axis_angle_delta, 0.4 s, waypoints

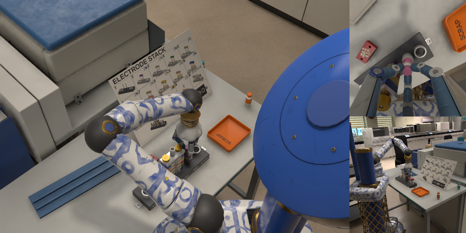R 60 -351 954, 0 0 -100, -91 42 0, 16, tips 0 -17 146, 14 7 146, -13 8 147. Base. Camera 173 466 2111, -5 -64 -77, -100 8 0

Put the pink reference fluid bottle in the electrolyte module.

position: -0.1 0.0 -0.6; gripper: 0.2; thumb: 0.0 0.0 0.0; index: -0.1 0.0 -0.1; middle: 0.1 -0.1 0.0
base: 0.0 0.0 0.0
